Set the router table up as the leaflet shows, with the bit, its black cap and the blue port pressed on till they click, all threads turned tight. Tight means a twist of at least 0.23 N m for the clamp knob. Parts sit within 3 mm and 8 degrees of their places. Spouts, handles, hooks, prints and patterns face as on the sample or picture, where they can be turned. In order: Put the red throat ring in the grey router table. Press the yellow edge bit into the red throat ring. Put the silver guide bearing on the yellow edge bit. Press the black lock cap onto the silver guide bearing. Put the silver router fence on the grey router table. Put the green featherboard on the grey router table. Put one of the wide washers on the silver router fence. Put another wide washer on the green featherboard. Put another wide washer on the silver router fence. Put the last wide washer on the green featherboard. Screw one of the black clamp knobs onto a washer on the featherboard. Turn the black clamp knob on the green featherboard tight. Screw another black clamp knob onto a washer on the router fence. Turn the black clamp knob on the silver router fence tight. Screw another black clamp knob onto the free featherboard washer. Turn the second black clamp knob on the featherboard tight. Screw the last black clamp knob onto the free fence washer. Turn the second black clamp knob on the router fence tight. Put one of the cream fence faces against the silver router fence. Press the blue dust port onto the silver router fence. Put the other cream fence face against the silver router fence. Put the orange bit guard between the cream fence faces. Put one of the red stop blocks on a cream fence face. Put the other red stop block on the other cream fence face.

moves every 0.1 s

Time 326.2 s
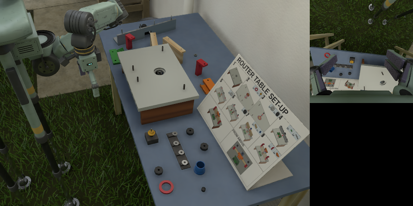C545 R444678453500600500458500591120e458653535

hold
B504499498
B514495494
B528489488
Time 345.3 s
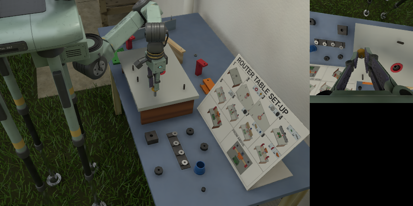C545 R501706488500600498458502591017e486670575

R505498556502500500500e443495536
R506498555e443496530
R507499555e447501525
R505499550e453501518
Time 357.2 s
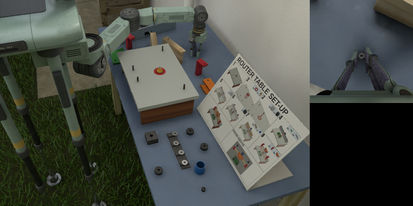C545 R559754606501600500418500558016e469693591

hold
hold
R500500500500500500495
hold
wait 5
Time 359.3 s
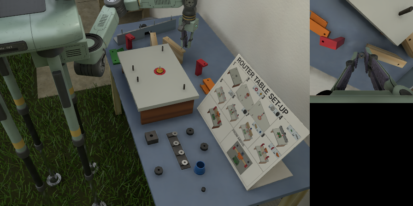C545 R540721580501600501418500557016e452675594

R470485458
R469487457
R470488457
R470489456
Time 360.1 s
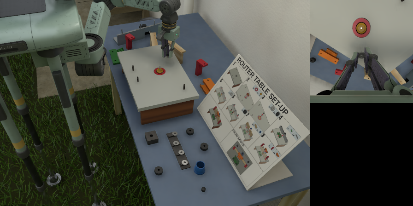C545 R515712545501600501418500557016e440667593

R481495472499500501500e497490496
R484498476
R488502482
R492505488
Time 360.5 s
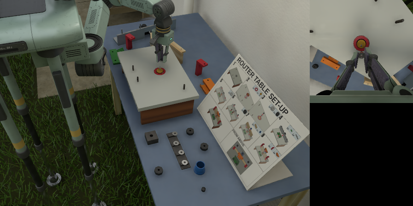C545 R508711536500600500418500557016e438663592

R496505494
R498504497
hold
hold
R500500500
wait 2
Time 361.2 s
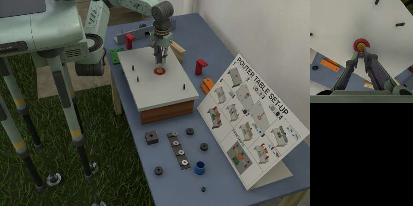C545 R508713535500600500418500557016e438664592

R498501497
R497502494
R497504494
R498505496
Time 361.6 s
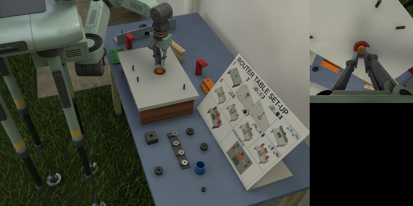C545 R507714533500600500418500557016e439664592

R499504498
hold
hold
R500500500
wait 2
R500501500
R499504500
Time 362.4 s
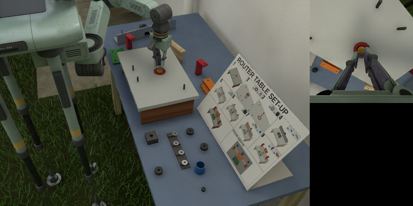C545 R506715533500600500418500557016e439664592

R499505500
R500505500
R500506500
R500506500
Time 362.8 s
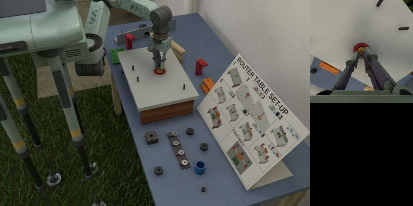C545 R506717533500600500418500557016e439665592

R500506500
R500506500
R500505500501500499500
hold
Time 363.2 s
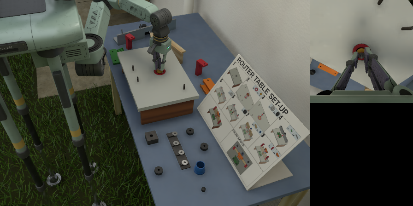C545 R506719533500600500418500557016e439666593

R500501500
hold
hold
R500501500500500500511
hold
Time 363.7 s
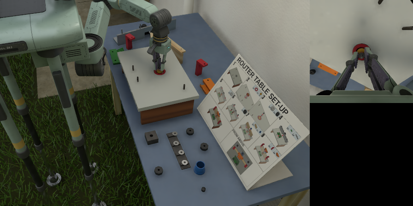C545 R506720533501600501418500557017e439666593

hold
hold
hold
hold
R500494500
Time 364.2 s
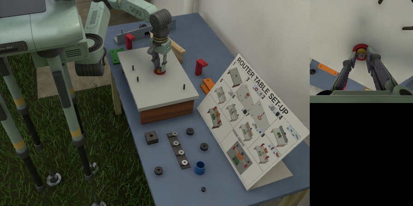C545 R506720533501600501418500557027e439666593

R500487499
R502480494
R505478485
R509485470e531490491
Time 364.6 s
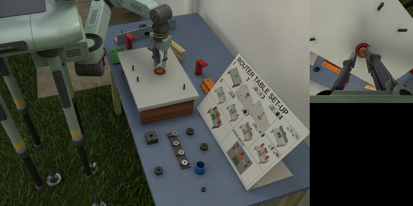C545 R507713530501600501418500557027e441662591

R513496456e548496489
R515504450e558503486
R515507449e558505482
R515507449499500500500e558509478
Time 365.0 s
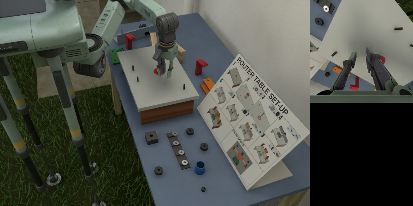C545 R513713510500600501418500558027e464662585

R515507449e556509474
R515508449
R515508449
R516508448e547509462
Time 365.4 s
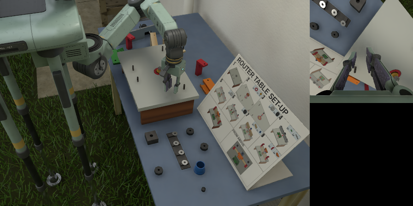C545 R519716488500600501418500557027e486662571

R516509448e546514460
R515511449
R515511449
R515512450
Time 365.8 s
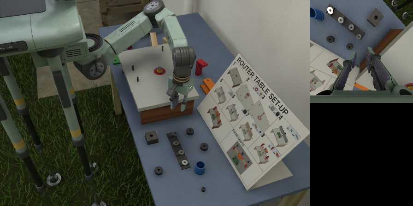C545 R526720466500600501418499557027e503665553

R516514450
R515514450499500500500
R515514451
R516515450
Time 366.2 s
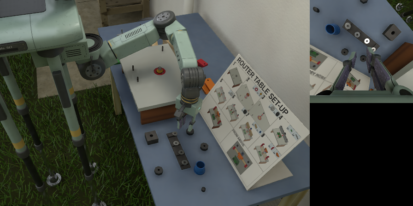C545 R532726444499600501418499557027e513668532

R516515451
R516515450
R516515450
R516515451
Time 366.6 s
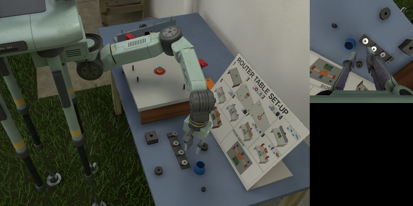C545 R538733423499600501418499557027e518673510

R515514454
R515514457
R514513461
R511512468
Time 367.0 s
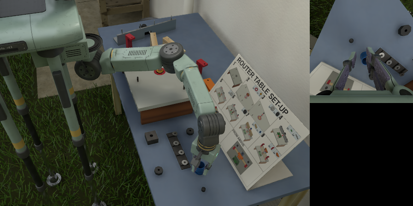C545 R543738406499600501418499557027e518678490

R509511475
R508511482
R506511489
R504509494
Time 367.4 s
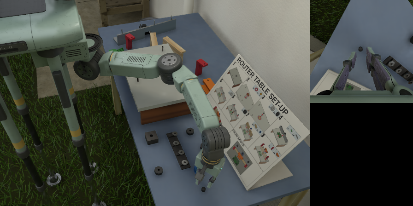C545 R546743396499600501418499557027e516682480

R502506497
hold
hold
hold
hold
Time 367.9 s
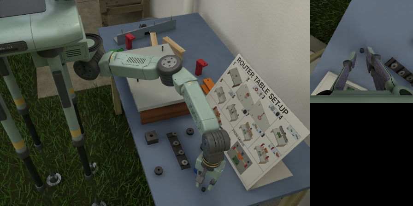C545 R547745395500600500418500557027e516683479

hold
R499504501
R499510501
R499515501
R499516500
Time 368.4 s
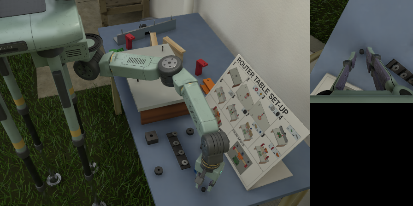C545 R547748395500600500418500557027e516685480

R500514500
R500511500
R500507500499500500500
hold
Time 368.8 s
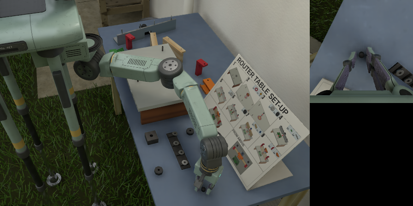C545 R547753395500600500418500558027e517687480

hold
R500500500
R500500500500500500480
hold
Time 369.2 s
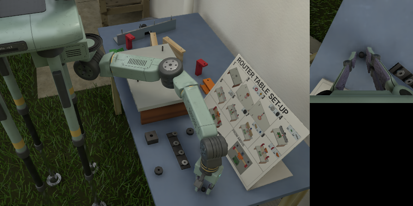C545 R547753395500600499418500557023e517687480

hold
hold
hold
hold
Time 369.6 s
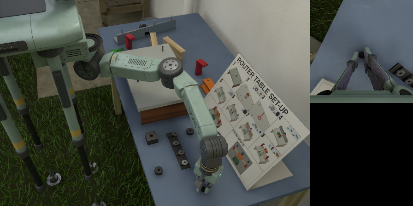C545 R547753395500600499418500557013e517687480

hold
hold
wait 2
R500495500
R500487501
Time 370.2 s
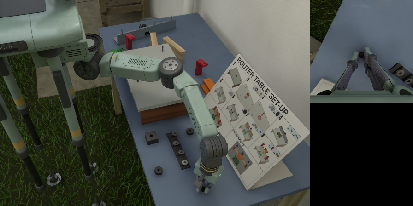C545 R547753395500600499418500557013e517687480

R499477504
R497470510
R493470524
R490474539
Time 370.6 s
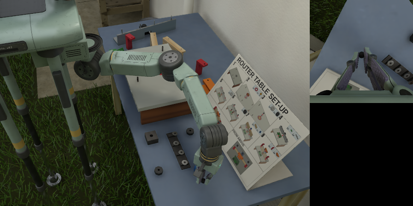C545 R545742400500600499418501557013e517680487

R487480548
R486483550501500501500
R486485551
R486485552
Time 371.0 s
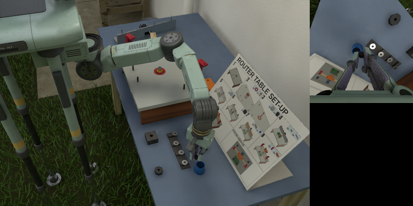C545 R540734421501600499418501557013e518673509

R485485552
R486486551
R486485552
R486485552
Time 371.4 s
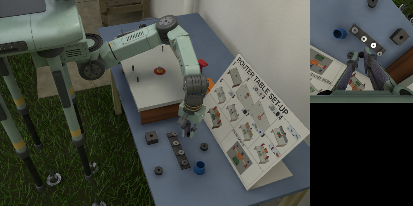C545 R534727443501600499418501557013e514668531

R485485551
R485485552
R486485552
R486487551
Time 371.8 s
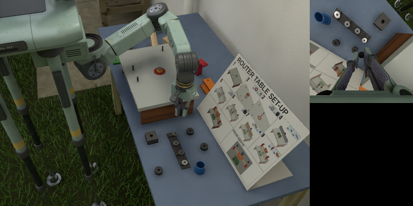C545 R527721465501600499418501557013e504666552

R486488552
R486489553
R486490552
R485491553
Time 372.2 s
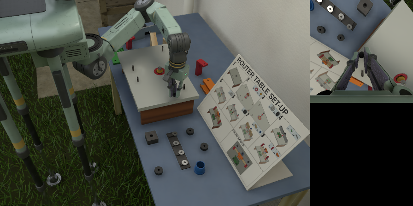C545 R521716487501600499418501557013e489667571

R485492552
R486492552
R486492553e454509530
R486492552e446496525
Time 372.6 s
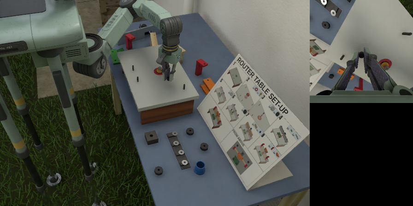C545 R515712509500600499418501557013e471671586

R487492548e449495519
R488494542e457501515
R491497535e462496509
R492499530501500500500e466493505
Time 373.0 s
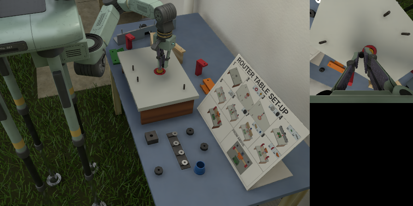C545 R510710527500600499418500557013e451670592

R494502523e476499504
R496505516
R498506509
R499504504
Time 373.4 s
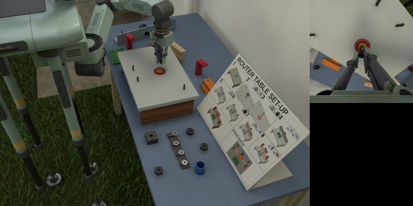C545 R508711535500600500418500558013e443671594

R500502502
hold
R500500500
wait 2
R498501497
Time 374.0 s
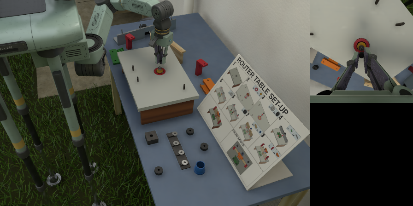C545 R508712535500600500418500557013e443671594

R496502494
R496504494
R497505496500501500500
R499504498
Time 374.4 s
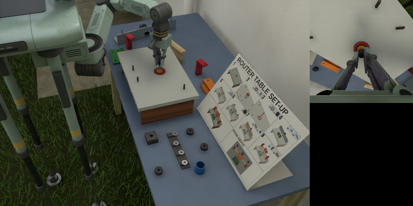C545 R506713533500600500418500558013e443672594

hold
hold
hold
R500501500
R500504500500499501500
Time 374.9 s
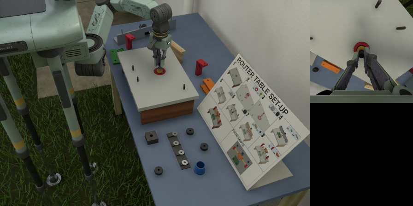C545 R506714533500600500418500558013e443672594

R500505500
R500505500
R500505500
R500506500
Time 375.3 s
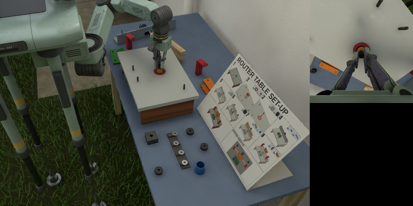C545 R506717533499600500418499557013e443673595

R500505500
R500503500
R500500500
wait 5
R500499500
hold
hold
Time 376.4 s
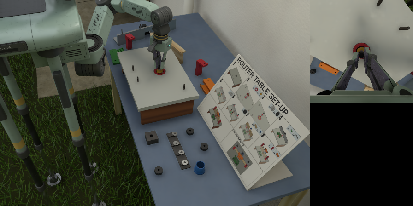C545 R506717533499600500418499557013e443673595

R500499500500500500511
hold
hold
hold
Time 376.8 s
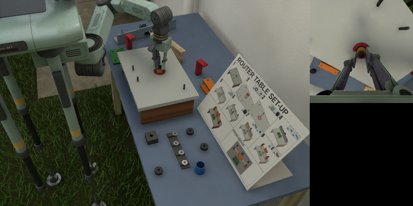C545 R506717533499600500418499557024e443673595

hold
hold
R500494500
R500487501500499500503
R499481507500495500500
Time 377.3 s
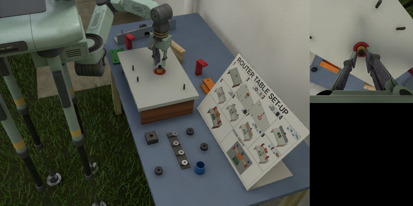C545 R506713533499600500417499556027e443672594

R498480515500491500500
R496486523500486500500
R496495528500482500500
R496501531500481500500
